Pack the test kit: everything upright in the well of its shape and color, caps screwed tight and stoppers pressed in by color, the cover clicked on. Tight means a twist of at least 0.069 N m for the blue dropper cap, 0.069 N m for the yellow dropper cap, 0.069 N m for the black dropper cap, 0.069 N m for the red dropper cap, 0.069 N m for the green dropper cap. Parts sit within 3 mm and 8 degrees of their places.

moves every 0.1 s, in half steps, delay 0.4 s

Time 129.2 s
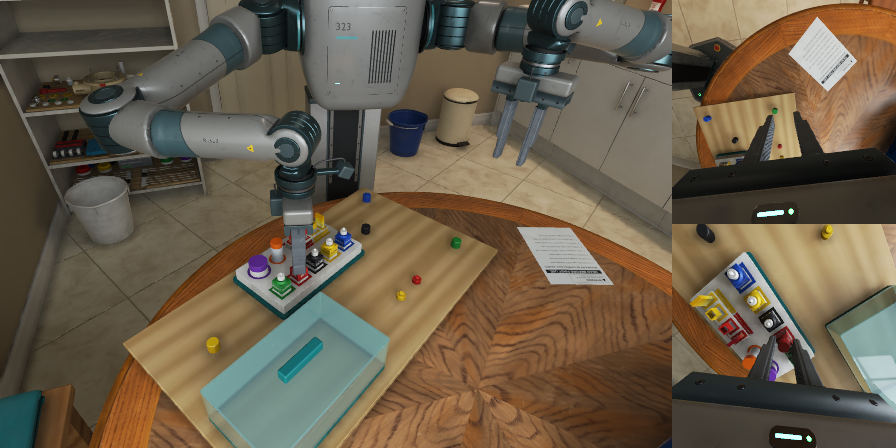C538 R491635394500600501513501401031e410573421 L594594432500600500577500436036e667546471

R530402540500434500500
R552432568500400500500
R569476591502374499500e548486473
R577506601500362500500e562504472
R579526607502356499500e567514472
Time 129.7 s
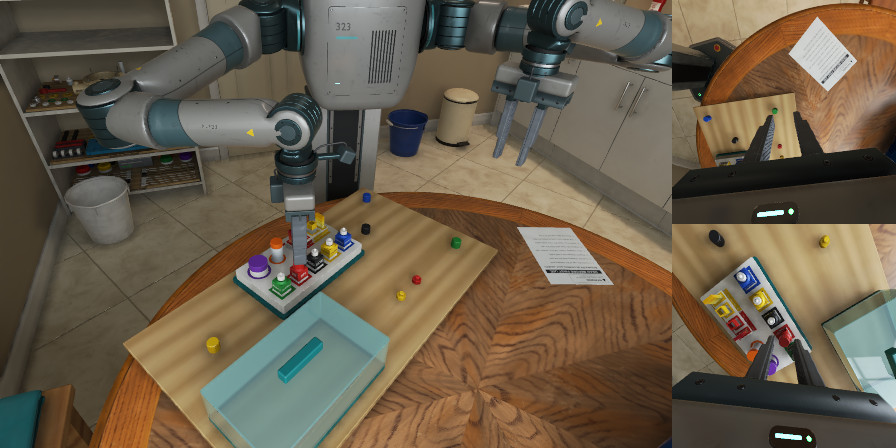C538 R491626394500600500518500402035e411569420 L594594432500600500577500436036e667546471

R580534609502354499500
R580536609502354499500
R583538610502354499500
R582540608502356499500
R579546607500356500500
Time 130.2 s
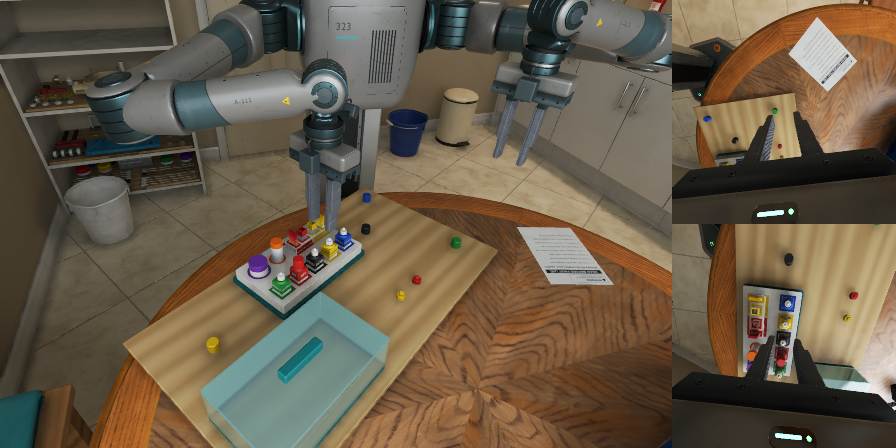C538 R503620409500600499581500441035e420566415 L595594432500600500577500436036e667545471

R571560597500356500500
R560574584500364500500
R542578559502398499500
R524572534
R508550516501472497500
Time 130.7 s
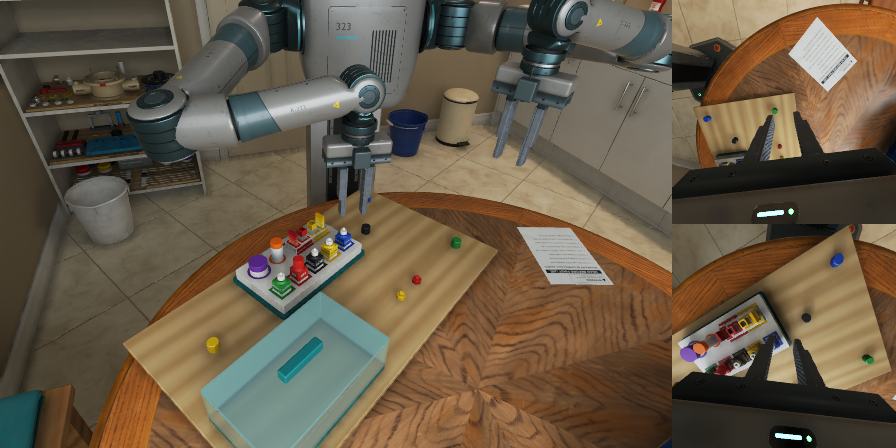C538 R519628429500600500595500532035e437571410 L595594432500600500577500436036e667545471

R500528506499490498500
hold
R499502503
hold
hold
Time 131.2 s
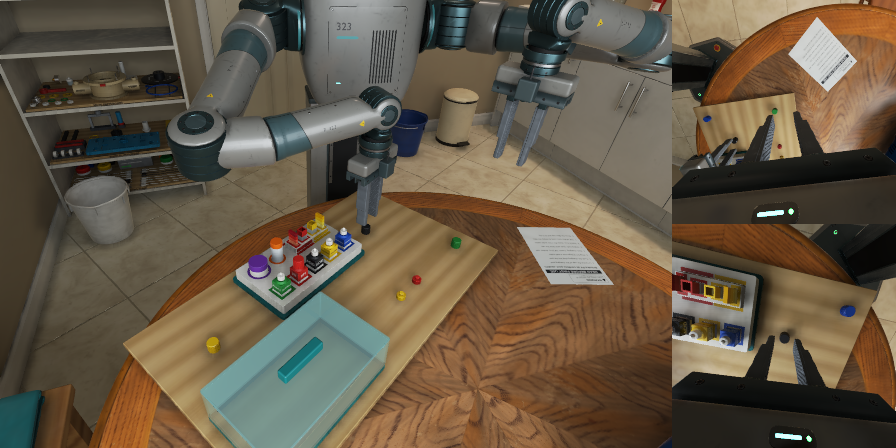C538 R527641440500600500558500582035e449579410 L595594432500600500577500436036e667545471

R500512500
R498526501
R499538503
R498540501
R498530501
R498518501
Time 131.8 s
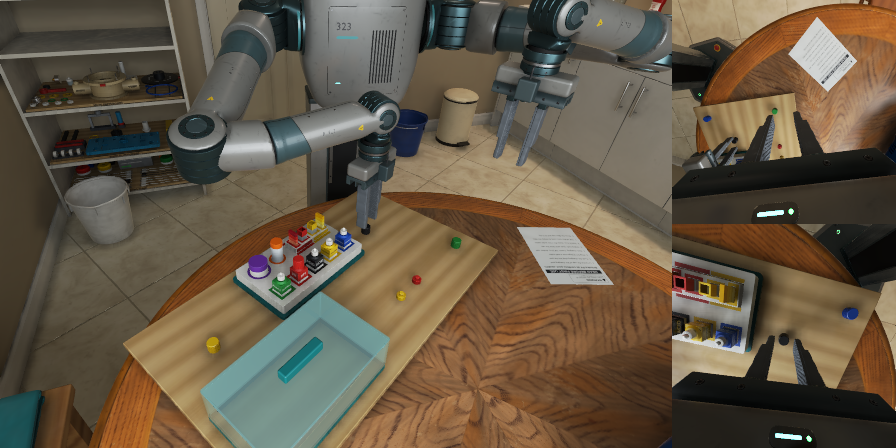C538 R527643441500600500557500582035e448581410 L595594432500600500577500436036e667545471

hold
R499502503
hold
R499498503500500500475
hold
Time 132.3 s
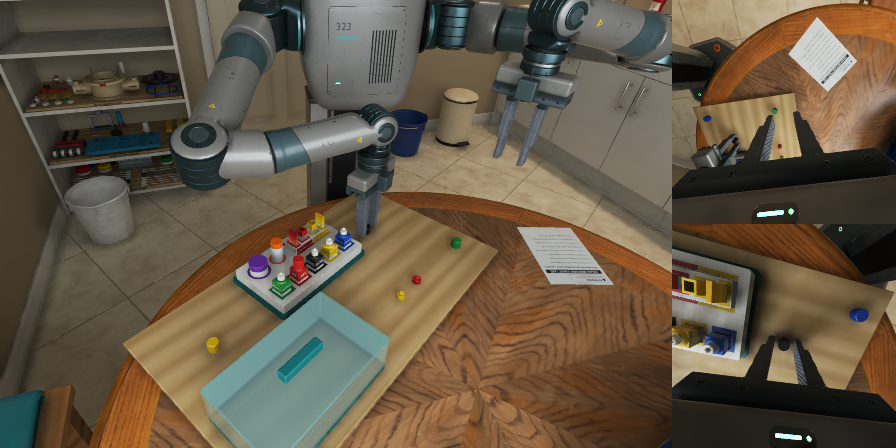C538 R527649441500600500557500582035e448585411 L595594432500600500577500436036e667546471

hold
hold
hold
hold
R498480501
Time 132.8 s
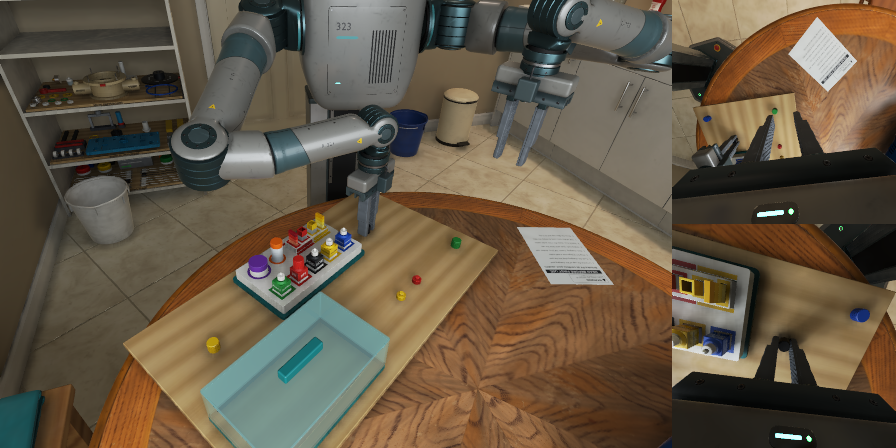C538 R527650441500600500557500582020e448585411 L595594432500600500577500436036e667546471

R498456501500498500500
R495416498500486500500e502438482
R489388489500468500500e495404476
R473388468500438500500e470368477
R456402446500412500500e437376488
R440428427501392502500e415402501
R431450415502384499500e405434515
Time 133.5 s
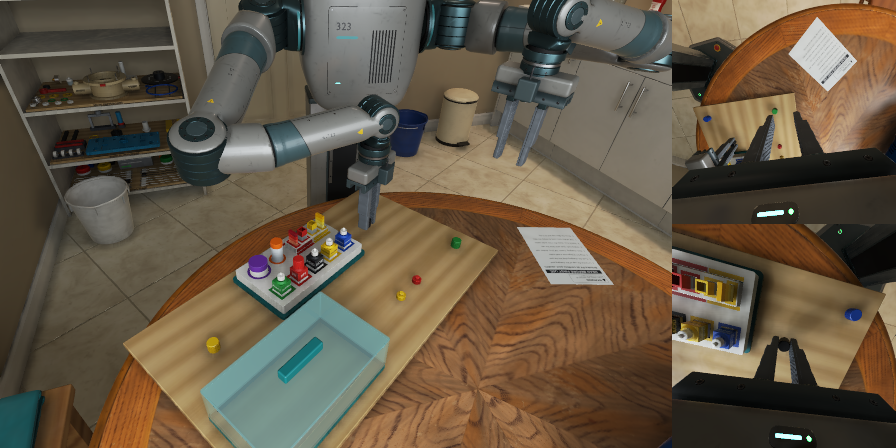C538 R527642440500600500554500584020e448582410 L595594432500600500577500436036e667545471

R426466408500382500500
R423476405500382500500
R422480403498380501500
R422486403498380501500
R425492405498382501500
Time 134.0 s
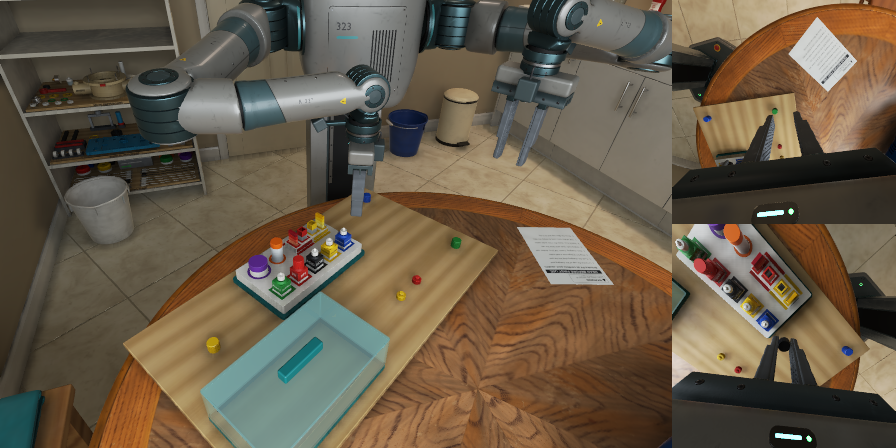C538 R518627429500600500497500600020e438561408 L595594432500600500577500436036e667545471

R430504411500388500500
R445520433500412500500
R464534456500440500500
R481530479497468499500
hold
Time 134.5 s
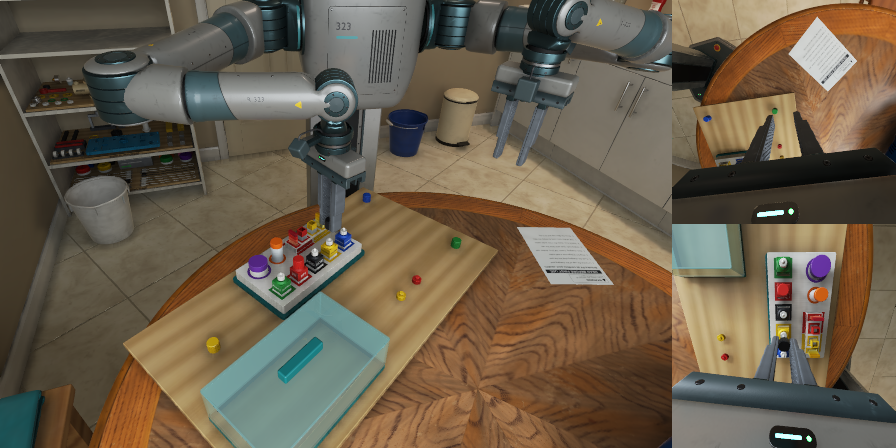C538 R504624410500600500428500570020e421556413 L595594432500600500577500436036e667545471

hold
hold
R499500503500498500500
hold
hold
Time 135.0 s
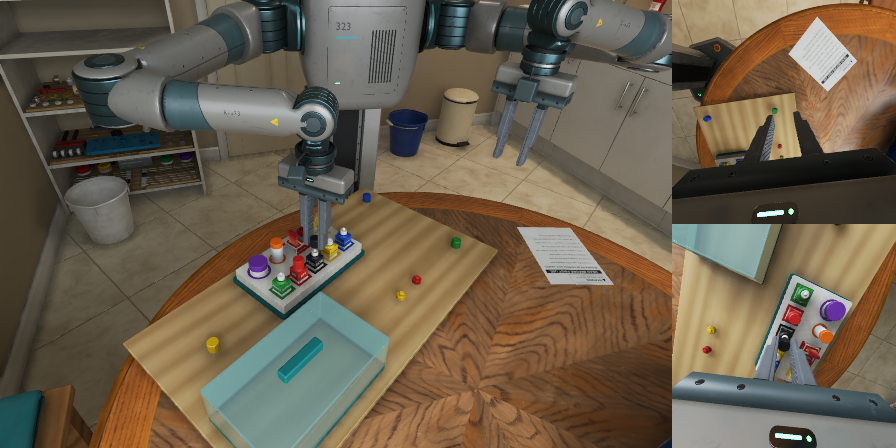C538 R498629403500600500409500542020e415558416 L595594432500600500577500436036e667545471

hold
R499500503
R500502504
R500506504
R499512503
R501516502
R501520502
R501520502
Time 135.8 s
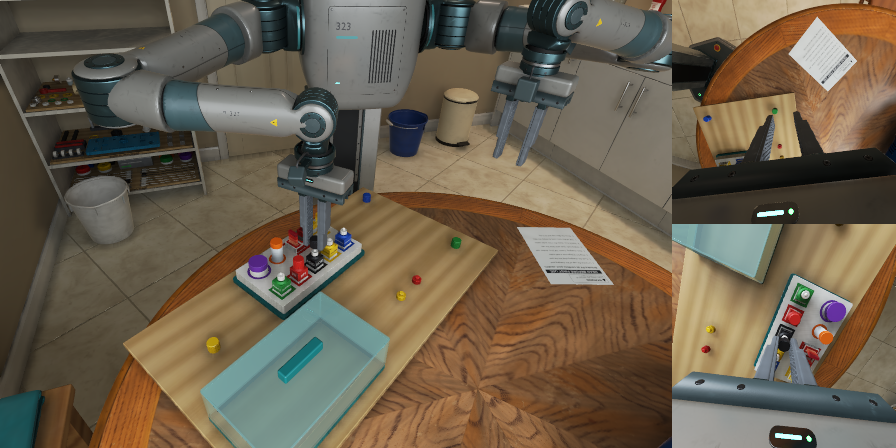C538 R498629403500600500409500541020e414559416 L595594432500600500577500436036e667545471

R499518503
hold
hold
hold
hold
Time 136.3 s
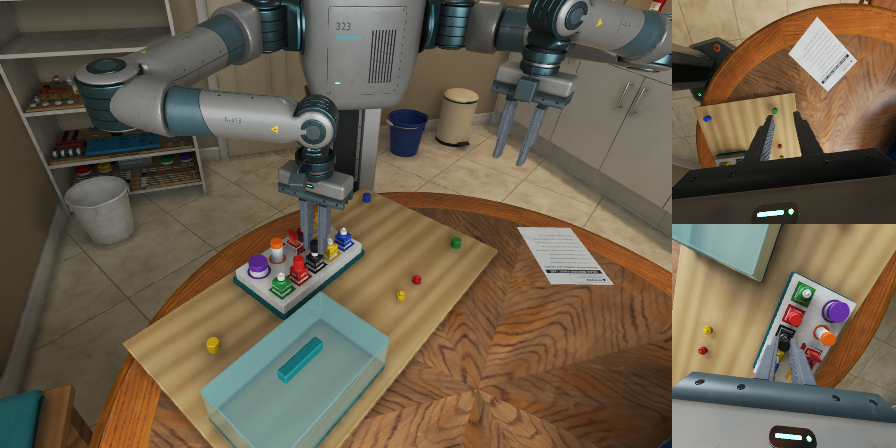C538 R498632403500600500409500541020e415561416 L595594432500600500577500436036e667545471

R501500502500526500500e506500498
R501500502500556500500
R501500502500594500500
R499502503500620500500
R499502503500638500500e500508500
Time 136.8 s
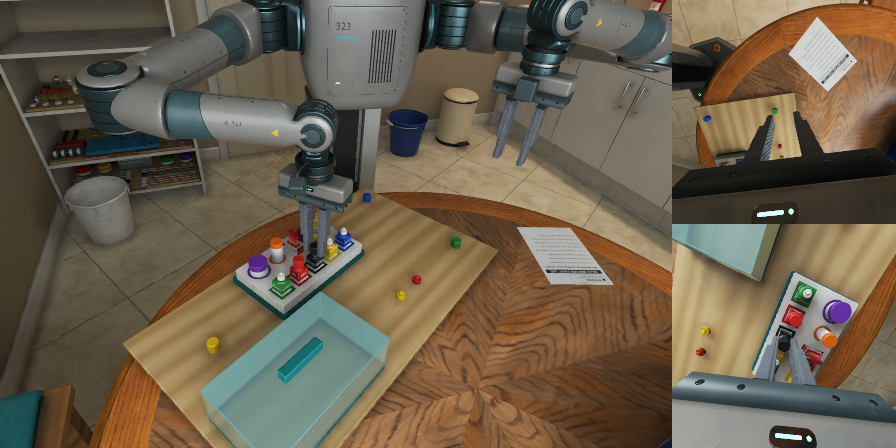C538 R498634403500600500409500542020e415561417 L595594432500600500577500436036e667545471

R499500503500648500500
R499500503500652500500
R499500503500652500500
R499500503502652499500
R499500503502652499500
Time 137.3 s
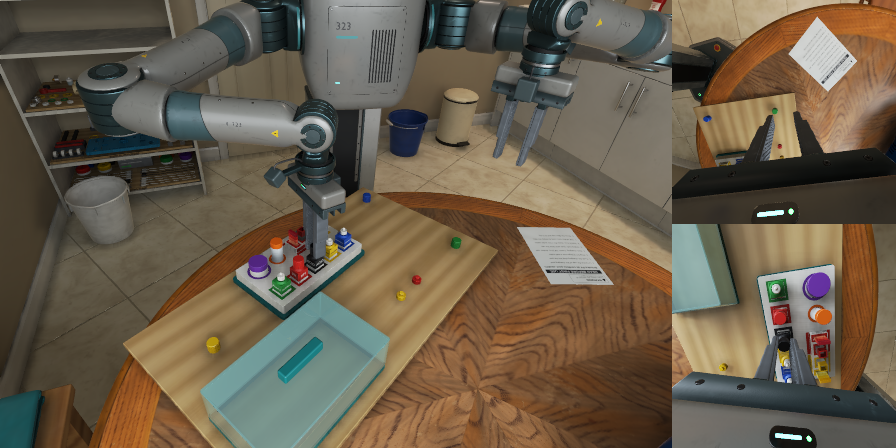C538 R498634403500600500453500588020e415563417 L595594432500600500577500436036e667545471

R499500503502652499500e503512501
R500500504502652499500
R501500504500652500500
R501500504500652500500
R501500504502652499500
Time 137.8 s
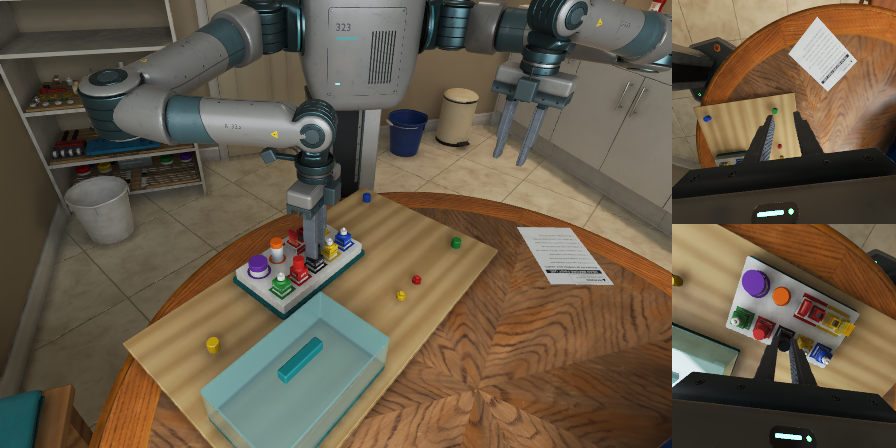C538 R498634403500600499548500588020e414565417 L595594432500600500577500436036e667546471

R501500504502652499500
R501500502502652499500e503516501
R501500502502652499500
R501500502499652498500
R500500504499648498500
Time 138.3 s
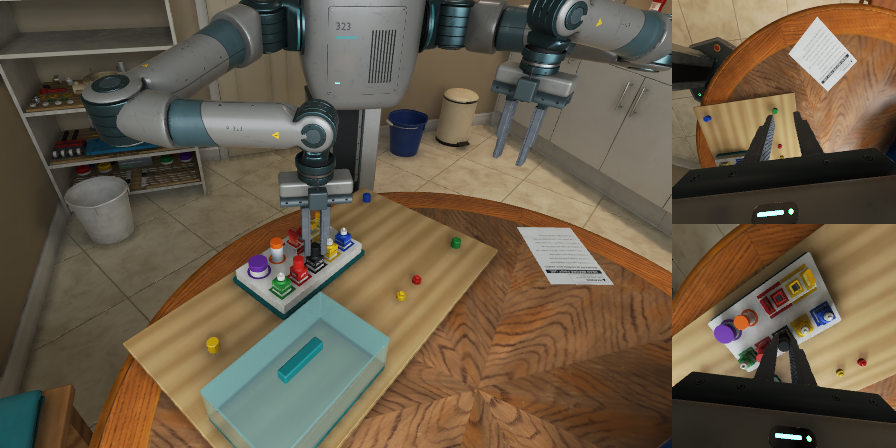C538 R498634403500600499600500507020e415567417 L594594432500600500577500436036e667545471

R500500504499634498500e501516504
R501500502500612500514
R501500502500576500509
R501500502
R499498503500518500500
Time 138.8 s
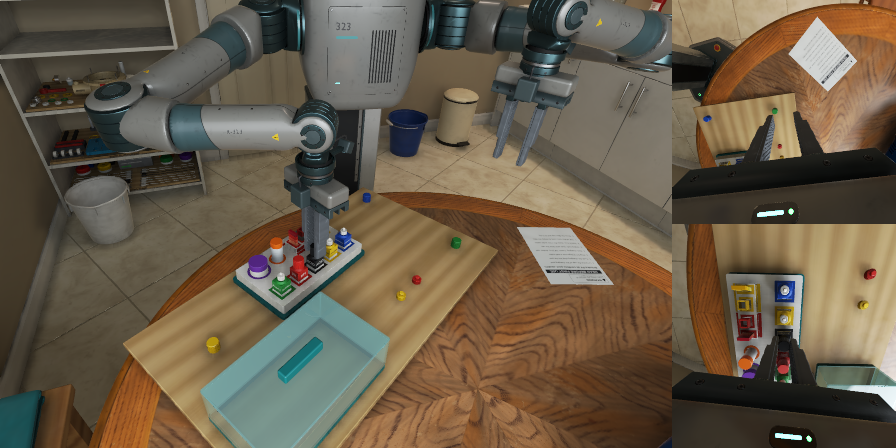C538 R498634403500600500561500421020e415571418 L595594432500600500577500436036e667545471

R499498503
hold
R498498501500496500500
R500498500500472500500
R500498500500440500500
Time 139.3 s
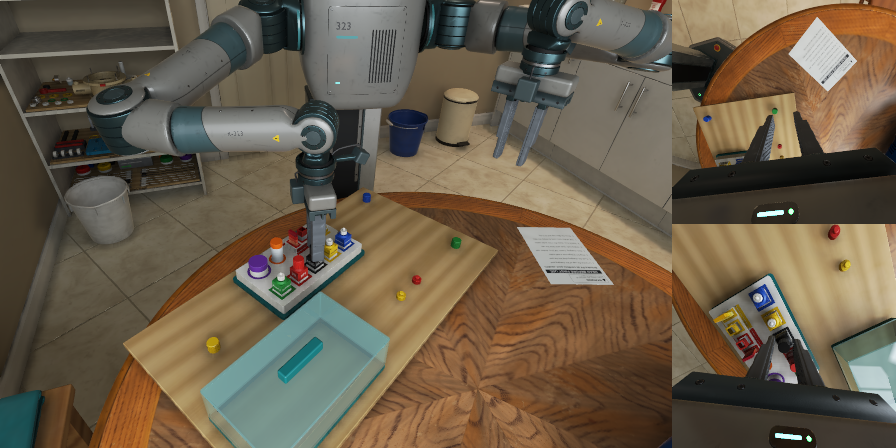C538 R498634403500600500524500403034e415572418 L595594432500600500577500436036e667545471

R501498502500402500500
R499498503500372500500e499482496
R499498503500354500500
R499498503500346500500
R501498502502342499500
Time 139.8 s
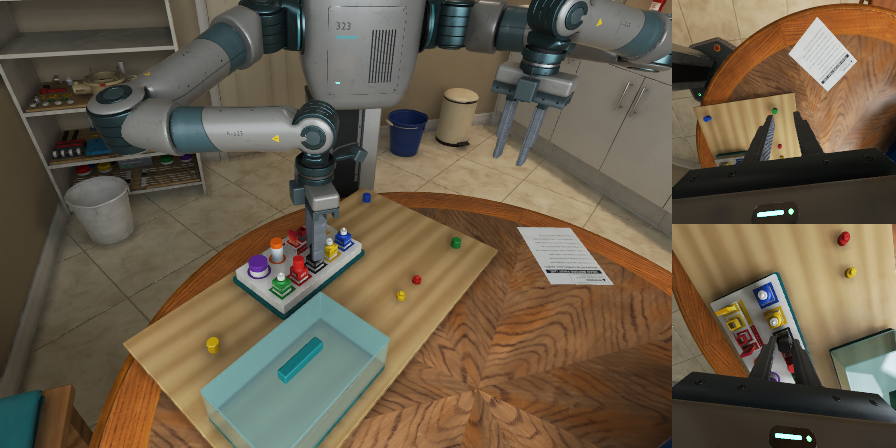C538 R498634403500600500539500408029e415572418 L595594432500600500577500436036e667545471

R499498503502340499500
R498500501502340499500e501486497
R498498501500340500500
R498498501499342498500
R499498503499342498500e501482497
